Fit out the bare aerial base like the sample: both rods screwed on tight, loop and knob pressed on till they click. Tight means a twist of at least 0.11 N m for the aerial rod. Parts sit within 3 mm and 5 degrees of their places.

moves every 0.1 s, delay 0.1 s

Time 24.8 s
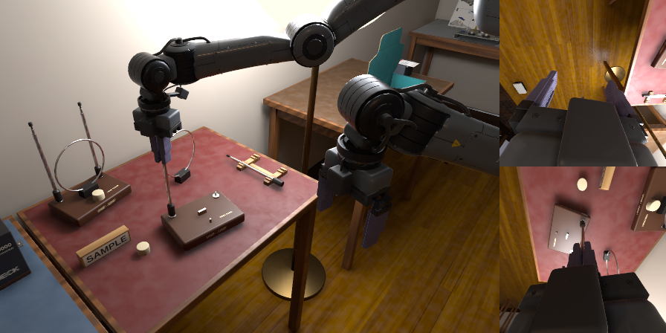C534 R445620435499600500411500546008e530555458 L538607366500600500446500584094e623579358

R501500500500552499500
R501500499500551499500
R501500499500551499500
R502500499500552499500
R502500500500552499500
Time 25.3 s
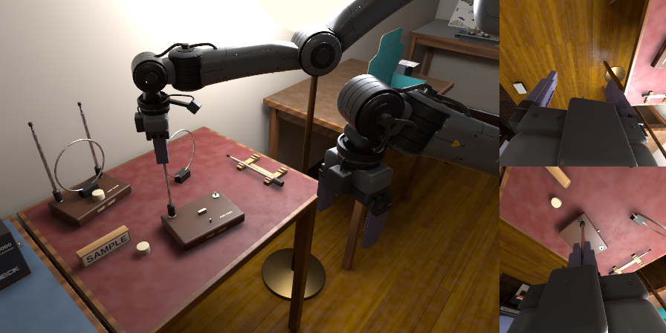C534 R445620435500600500489500599008e533559455 L538607366500600500446500584094e623579358

R501500500500552499500
R501500500500552499500
R502500499500551500500
R501500499500551500500
R501500500500552499500
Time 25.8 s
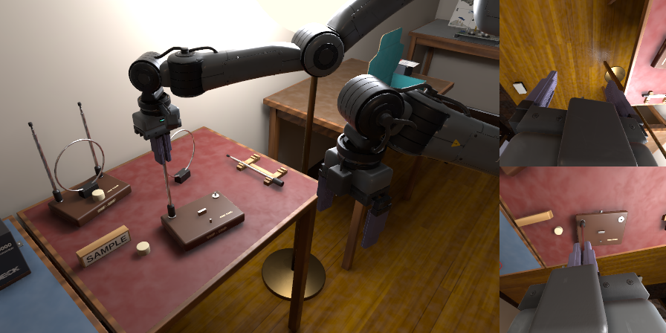C534 R445620435499600500577500563008e533558451 L538607366500600500446500584094e623579358

R501500500500552500500
R501500500500551500500
R500500500500551500500
R500500500500552500500
R500500500500552500500
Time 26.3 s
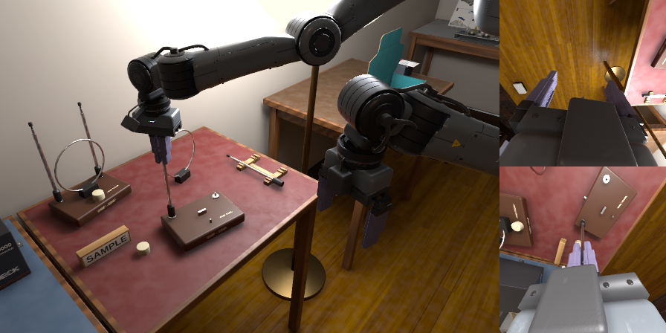C534 R445620435500600500595500470008e529550445 L538607366500600500446500584094e623579358

R500500500500551500500
R500500500500552500500
R500500500500552500500
R500500500500549500510
R500500500500540500508
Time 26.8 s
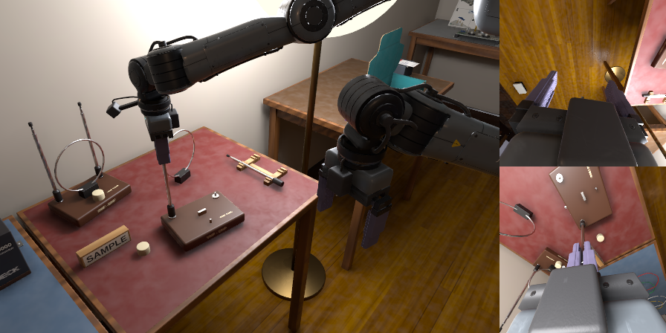C534 R445620435500600500527500404008e524539442 L538607366500600500446500584094e623579358

R500500500500528500500
R500500500500515500500
R500500500500505500500
hold
hold
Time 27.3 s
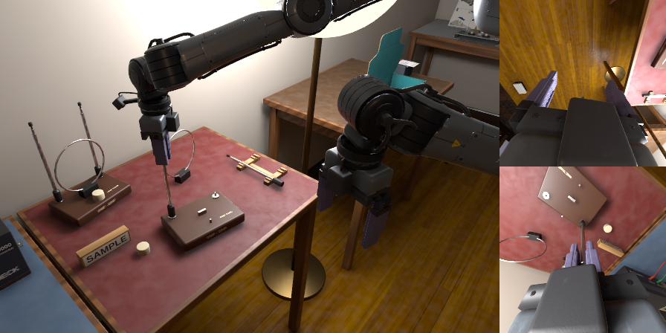C534 R445620435500600500492500400016e523536442 L538607366500600500446500584094e623579358

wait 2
R500500500500478500500
R500500500500456500500e506513499
R500500500500448500500
R500500500500448500500
R499500500500448500500
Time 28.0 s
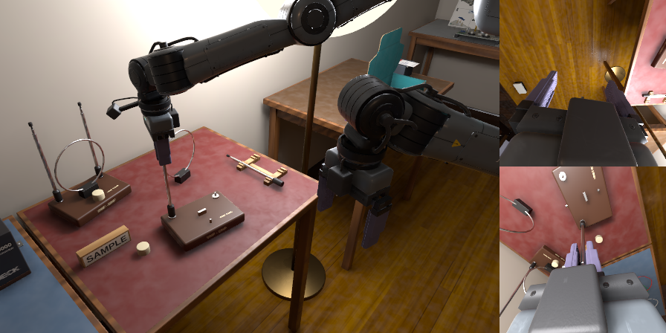C534 R445620435500600500552500415016e525540442 L538607366500600500446500584094e623579358

R500500500499449500500
R500500500499449500500
R500500500500448500500e510522509
R500500500500448500500
R500501501500448500500
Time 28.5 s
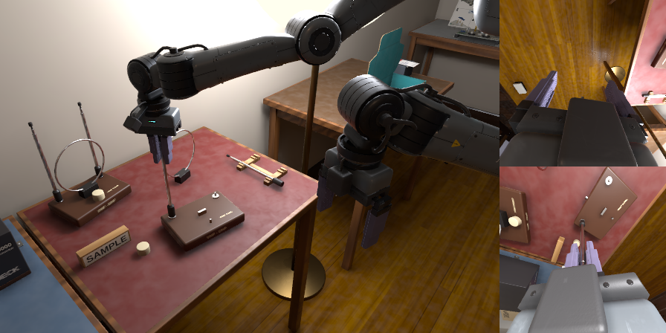C534 R445620435500600500600500497016e529550445 L538607366500600500446500584094e623579358

R499500501499449500500
R500500500499449500500
R500500500500449500500
R500500500500449500500
R500500500499449500500
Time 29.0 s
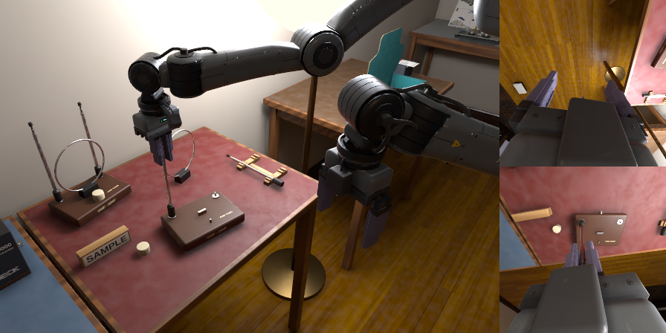C534 R445620435500600501558499582016e533558450 L538607366500600500446500584094e623579358

R500500500499449500500
R500500500500449500500
R500500500500448500500
R500501500500448500500
R500500500499449500500
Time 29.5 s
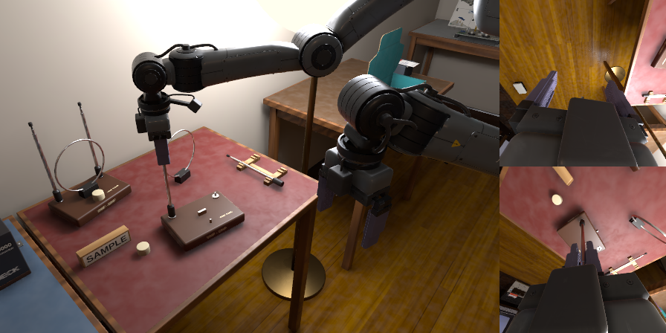C534 R445620435500600500463500593016e533559454 L538607366500600500446500584094e623579358

R500499500499449500500
R500500500500449500500
R500500500500449500500
R499499500500448500500
R500500500500448500500
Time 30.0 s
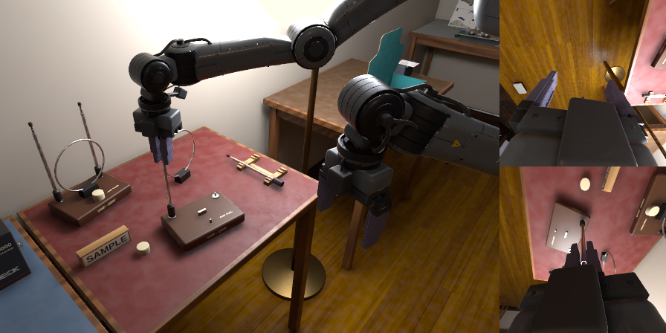C534 R445620435500600500402500521016e530556458 L538607366500600500446500584094e623579358

R500500500500449499500
R500500500500449499500
R499499500499449500500
R500500500499449500500
R500500500500449500500
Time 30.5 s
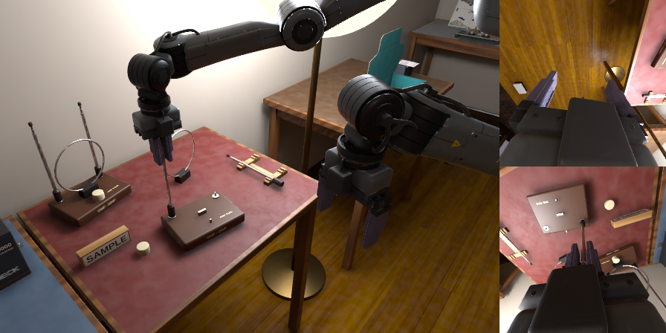C534 R445620435500600500429500430016e524547461 L538607366500600500446500584094e623579358

R500500500500448500500
R500500500500450500484
R500500500500460500500
R500499500500472500500
R500500500500485500500
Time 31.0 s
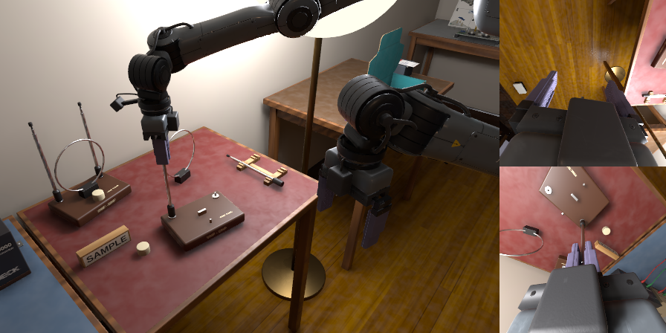C534 R445620435500600500508500400009e520539460 L538607366500600500446500584094e623579358

hold
hold
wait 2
R500500500500522500500
R500500500500544500500e505512502
R500500500500551500500
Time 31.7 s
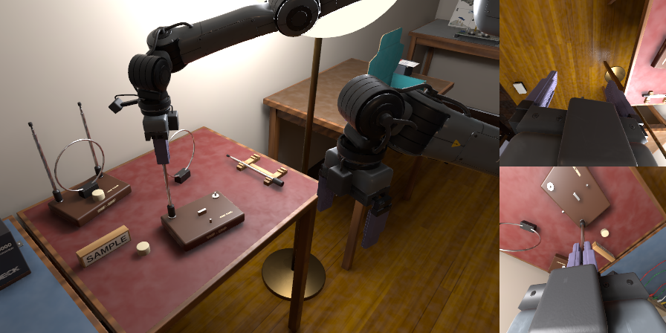C534 R445620435500600500503500400008e520539460 L538607366500600500446500584094e623579358

R500500501500552500500
R500500500500552500500
R500500500500552500500
R500500501500552500500e511518497
R500500501500552500500
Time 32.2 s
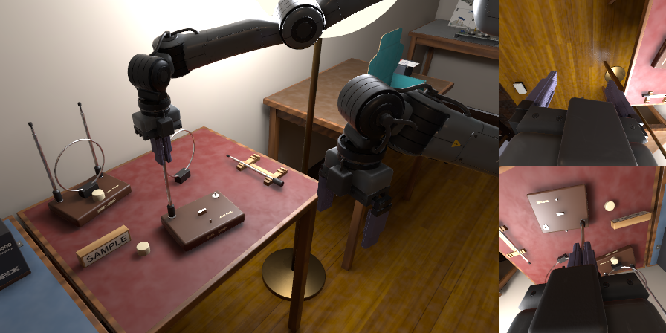C534 R445620435500600500418500443008e524546461 L538607366500600500446500584094e623579358

R500500500500552500500
R500500500500551500500
R501500499500551500500
R501500499500552500500
R501500499500552500500
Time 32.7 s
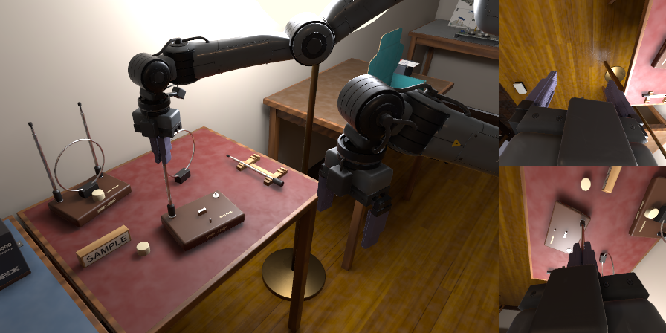C534 R445620435500600500407500537008e530555458 L538607366500600500446500584094e623579358

R501500500499551500500
R501500499499551500500
R501500499500552499500
R501500499500552499500
R501500499500551500500
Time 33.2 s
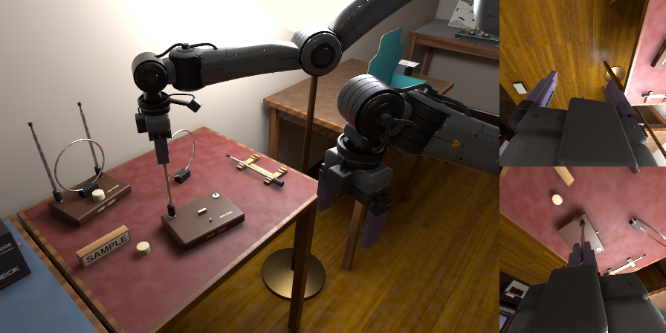C534 R445620435500600500480500598008e533559454 L538607366500600500446500584094e623579358

R501500499500551500500
R501500499500552499500
R501500499500552500500
R501500499500551500500
R501500500500551500500
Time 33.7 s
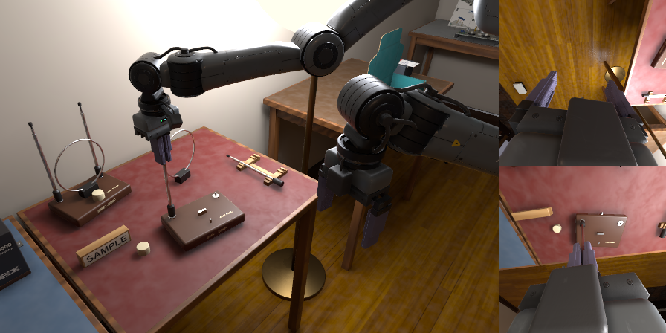C534 R445620435500600500571500570008e533557450 L538607366500600500446500584094e623579358

R501500500500552500500
R500500499500552500500
R500500499500551500500
R500500499500551500500
R500500499500552500500e491483493
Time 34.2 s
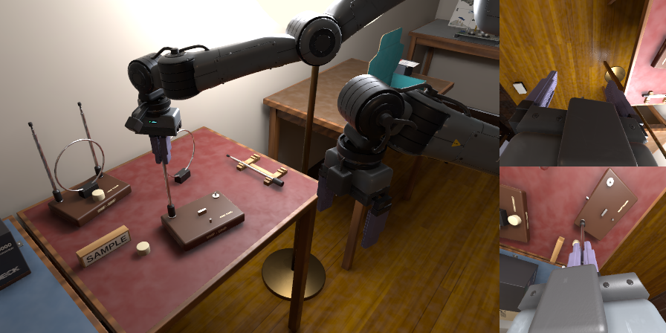C534 R445621435500600500598500479008e529549445 L538607366500600500446500584094e623579358

R500500499500552500500
R500500499500551500500
R500500499500551500500
R500500499500550500510
R500500499500540500508
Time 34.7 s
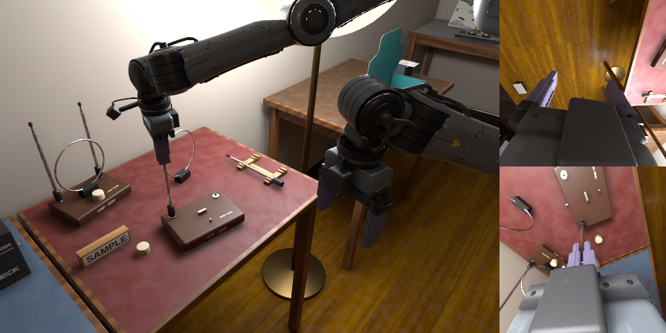C534 R445621435500600500537500407008e524540442 L538607366500600500446500584094e623579358

R500500500500528500500
R500499500500515500500
hold
R500500500
hold
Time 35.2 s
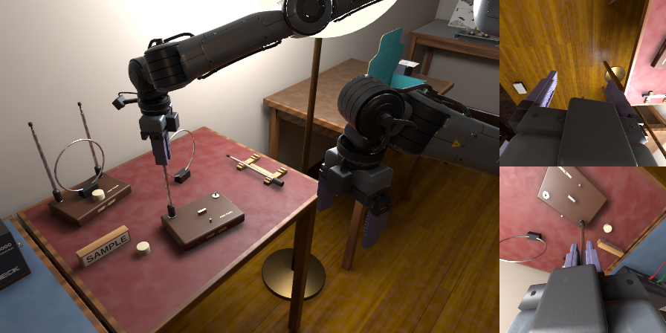C534 R445620435500600500492500400016e523536442 L538607366500600500446500584094e623579358

hold
hold
R500500500500478500500
R500500500500456500500e506512499
R500501500500449500500
R500501500500448500500
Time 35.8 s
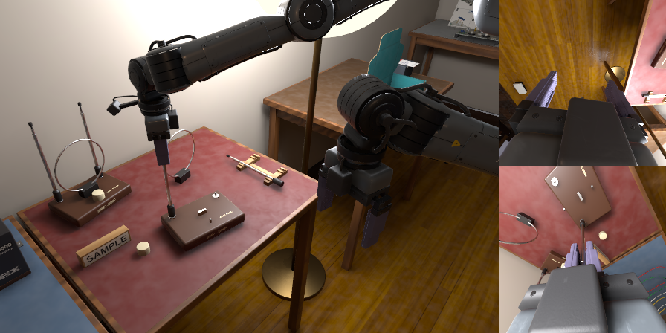C534 R445620435500600500534500406016e524539442 L538607366500600500446500584094e623579358

R500500500500448500500
R500500500500448500500
R500500500499448500500
R500500500499449500500e510521509
R500500500500449500500
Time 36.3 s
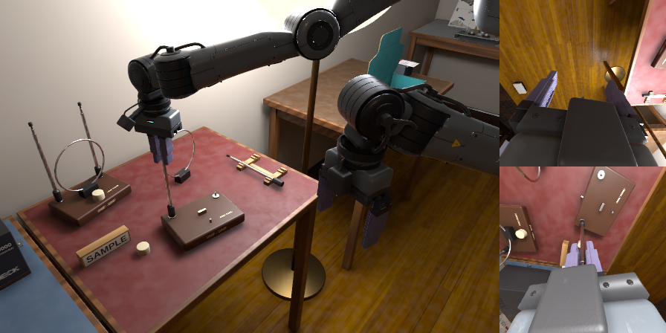C534 R445620435500600500597500477016e528547444 L538607366500600500446500584094e623579358

R500500500500448500500
R499500501500448500500
R500500501500449500500
R501501500499449500500
R500500500499449500500
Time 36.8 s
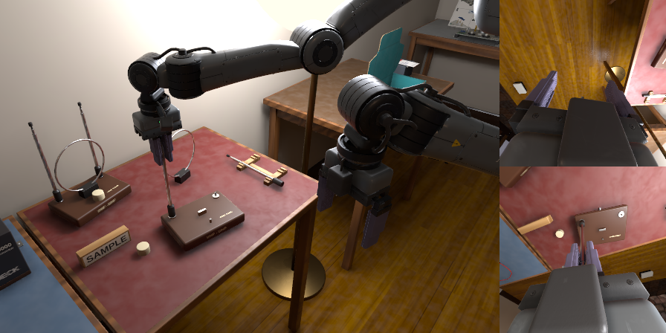C534 R445620435500600501573500569016e532556449 L538607366500600500446500584094e623579358

R499500500500449500500
R499500500500449500500
R500500500499449500500
R500500500499449500500
R500500500500449500500
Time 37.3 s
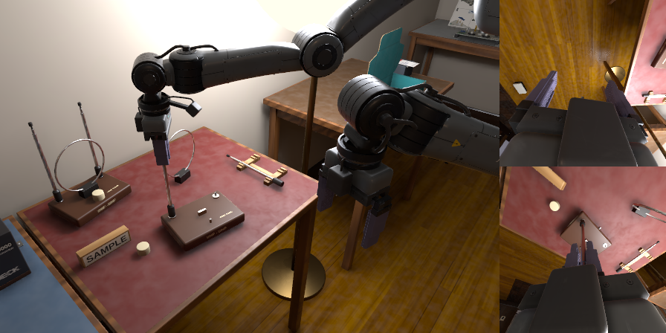C534 R445621435500600500483500599016e534559453 L538607366500600500446500584094e623579358

R500500500500448500500
R500500500500448500500
R500500500500449500500
R500500500500449500500
R500499500500448499500
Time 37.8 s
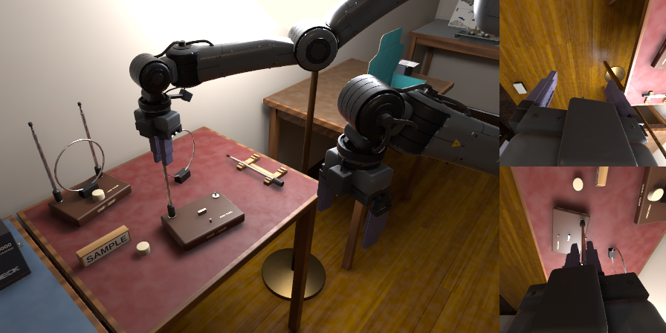C534 R445621435499600500408499539016e531557457 L538607366500600500446500584094e623579358

R500500500500449499500
R499499500499449500500
R500500500499449500500
R500500500500449500500
R500500500500449500500
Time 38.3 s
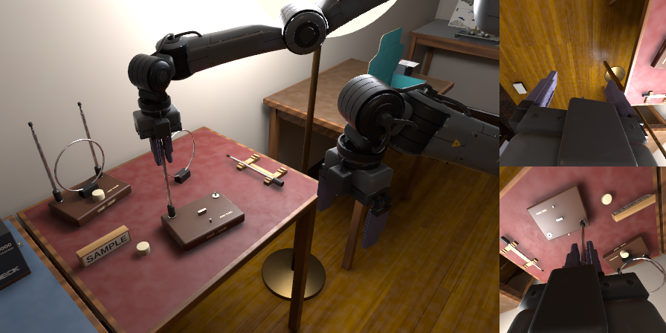C534 R445621435500600500417500445016e525548460 L538607366500600500446500584094e623579358

R500500500500449500500
R500500501500449500500
R500499500500450500484e495490499
R500499500500459500500
R500500500500472500500
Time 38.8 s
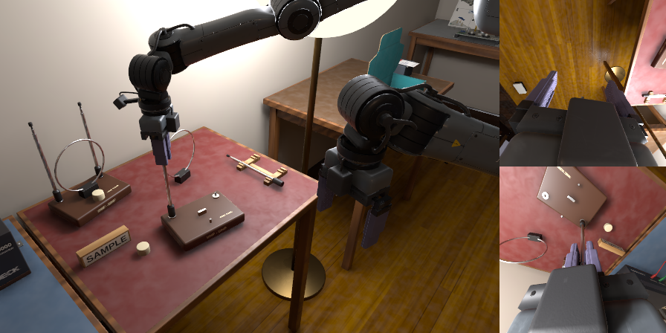C534 R445621435500600500497500400016e521540461 L538607366500600500446500584094e623579358

R500500500500485500500
hold
hold
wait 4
R500500499
hold
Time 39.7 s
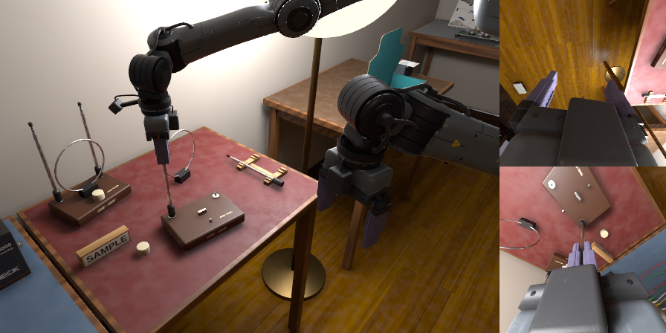C534 R445620435500600500516500401008e520539461 L538607366500600500446500584094e623579358

hold
R500500499500522500500
R500500499500544500500
R500500499500551500500
R500500499500552500500e507514500
R500500499500552500500
